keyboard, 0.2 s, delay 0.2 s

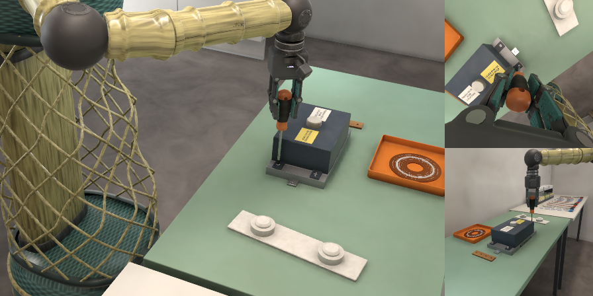R 163 691 1250, 0 100 0, -99 0 -14, 31. Camera 1701, 2 54 84, 100 -3 0

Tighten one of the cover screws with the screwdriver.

> s1 e22 x9
